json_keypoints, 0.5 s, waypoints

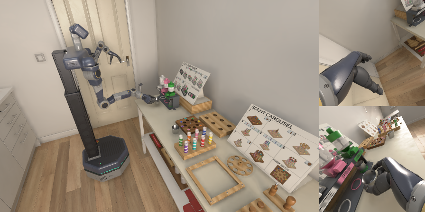R 593 -214 66, 91 -1 -42, -1 -100 0, 32, tips 15 15 124, 15 77 125, 6 45 63, -10 42 56, -22 42 51. L 352 369 325, 0 0 -100, -100 0 0, 96, tips 15 12 123, 21 -106 124, 4 -106 125, -13 -107 122, -28 -104 102. Base. Camera 86 -1486 803, 33 79 -51, 91 -41 -4
{"right": {"points": [484.8, -212.5, 116.5, 593.8, -188.0, 65.5, 593.2, -239.7, 65.6], "thumb": [15.1, 14.6, 124.0], "index": [14.8, 77.5, 125.2], "middle": [6.3, 45.1, 62.9], "ring": [-10.4, 42.0, 56.2], "little": [-22.0, 42.0, 50.5]}, "left": {"points": [352.1, 369.0, 445.0, 293.9, 368.7, 325.1, 409.9, 368.8, 324.9], "thumb": [15.0, 12.0, 123.1], "index": [21.1, -105.7, 124.2], "middle": [4.0, -106.2, 125.3], "ring": [-12.6, -106.9, 121.5], "little": [-28.2, -104.4, 102.2]}, "base": [0.0, 0.0, 0.000]}

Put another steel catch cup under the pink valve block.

{"right": {"points": [513.0, -205.7, 115.8, 621.7, -188.3, 64.7, 621.4, -224.8, 64.7], "thumb": [16.1, 29.1, 122.1], "index": [16.5, 65.2, 123.5], "middle": [6.3, 44.7, 63.2], "ring": [-10.6, 42.2, 56.1], "little": [-21.6, 42.1, 50.3]}, "left": {"points": [352.4, 368.5, 445.1, 294.1, 368.4, 325.2, 410.1, 368.4, 324.9]}}
